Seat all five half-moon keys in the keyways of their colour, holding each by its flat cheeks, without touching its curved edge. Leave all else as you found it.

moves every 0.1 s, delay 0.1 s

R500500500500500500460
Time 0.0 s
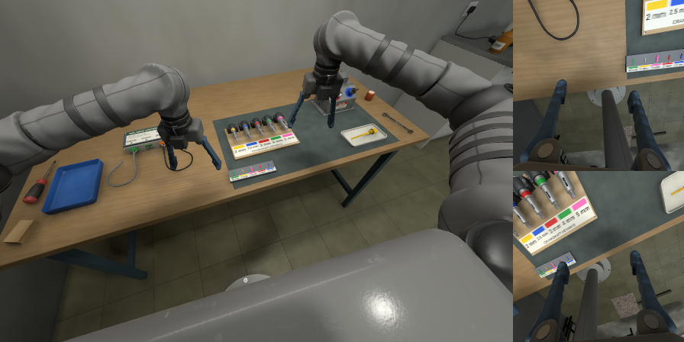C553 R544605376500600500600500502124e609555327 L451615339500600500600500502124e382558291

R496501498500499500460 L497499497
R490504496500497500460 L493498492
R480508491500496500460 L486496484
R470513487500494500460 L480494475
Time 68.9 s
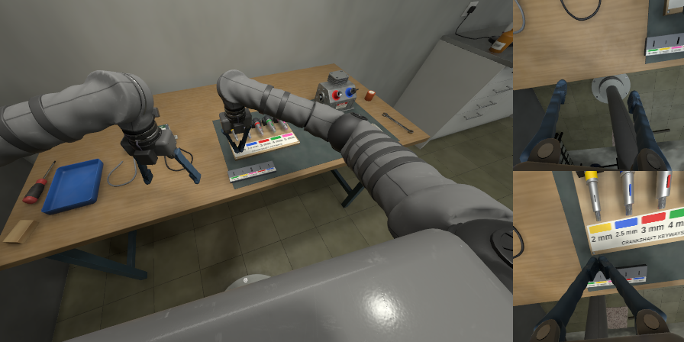C553 R479633378498600502595501533000e552578340 L438611323500600500600500502124e368554278

R488496558
R489501553504498500500
R491504546504499500500
R493507535505499500500
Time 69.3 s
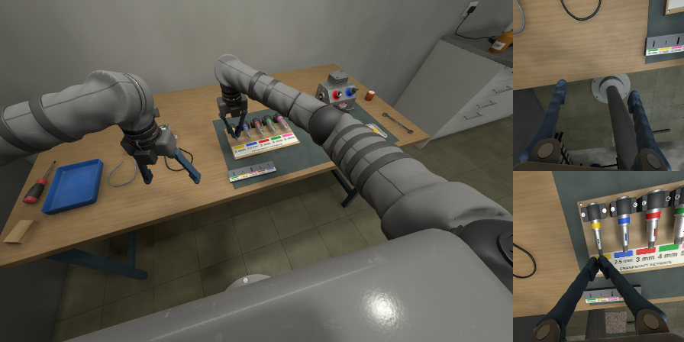C553 R475631396498600503594501534000e537573339 L438612323500600500600500502124e368554278

R495507526
R497509516503499500500
R498510508
R499509503
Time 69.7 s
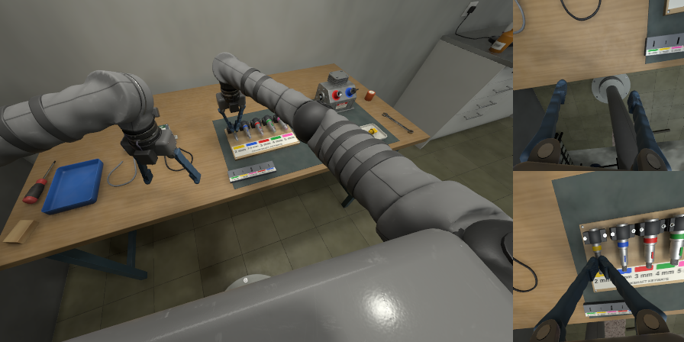C553 R473634404497600507594500535000e531571338 L438612323500600500600500502124e368554278

R500508501
hold
R500503500
hold
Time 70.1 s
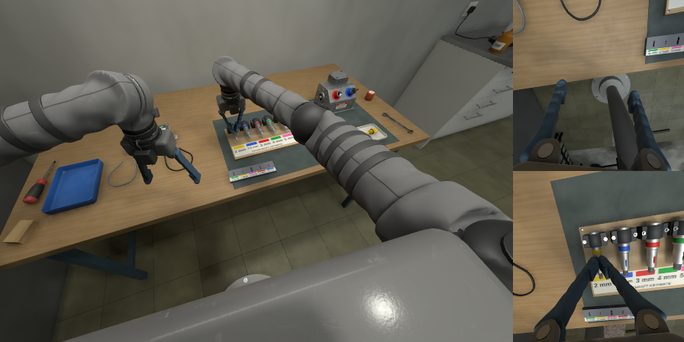C553 R473636405497600507593500536000e530572338 L438612323500600500600500502124e368554278

hold
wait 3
R500500500501499499500
R500501500501498497500
hold
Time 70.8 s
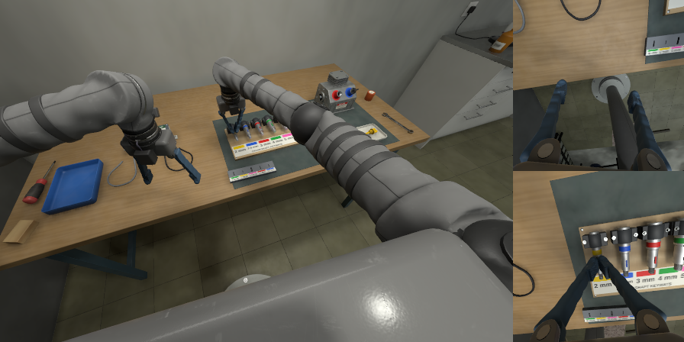C553 R473636405498600508593499536000e530572338 L438612323500600500600500502124e368554278

hold
hold
hold
hold
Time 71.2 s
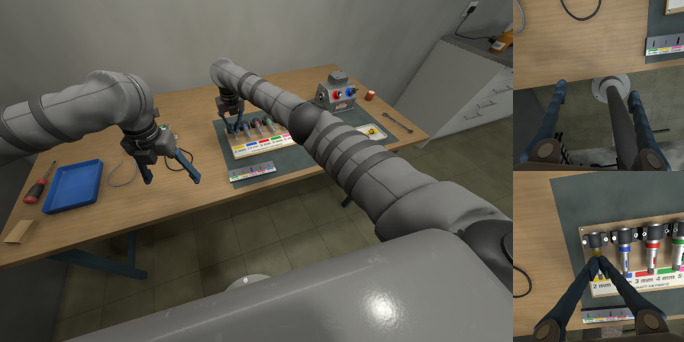C553 R473637405500600508593497537000e529571337 L438612323500600500600500502124e368554278

R500500500500501501500
R500500500499502502500
hold
hold
hold
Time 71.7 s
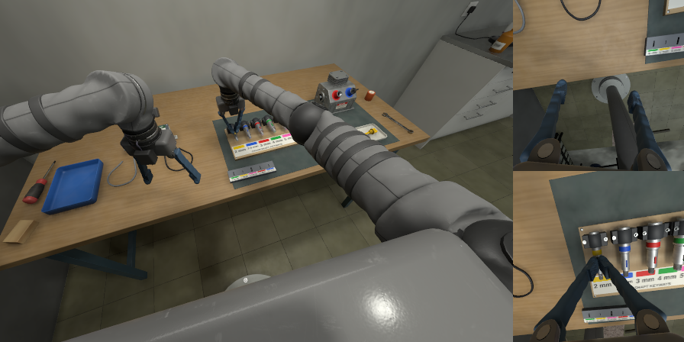C553 R473637405498600507593499536000e529572337 L438612323500600500600500502124e368554278

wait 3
R500500500500501500500
R500502500
R500503500
hold
hold
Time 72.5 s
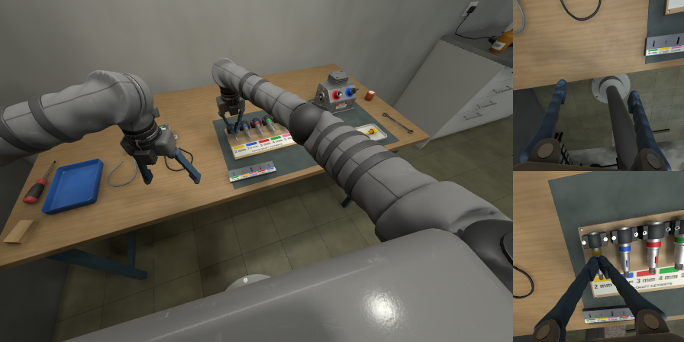C553 R473637405498600507594499535000e529572337 L438612323500600500600500502124e368554278

R500501500500499501500
R500500500500497502500
hold
hold
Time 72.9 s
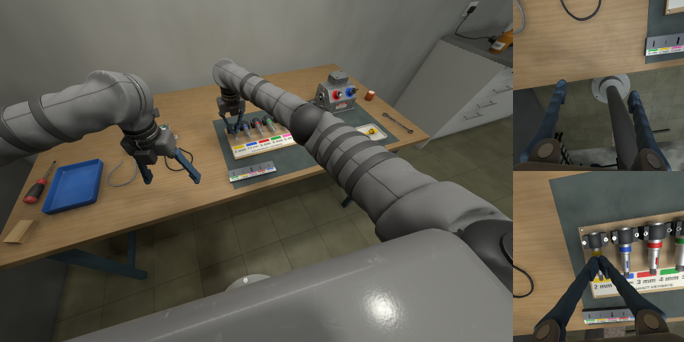C553 R473637405497600507593500537000e531572338 L438611323500600500600500502124e368554278

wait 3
R500501500
R500502500
hold
R500502500500500500510
R500502500500500500504
hold
hold
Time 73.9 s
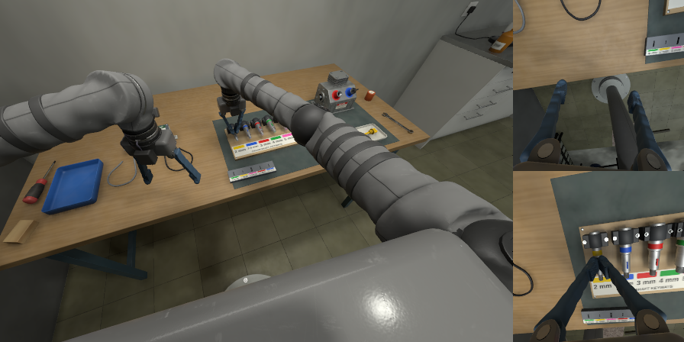C553 R473637405496600507593501537000e531573338 L438611323500600500600500502124e368554278

hold
R499500500
hold
hold
hold
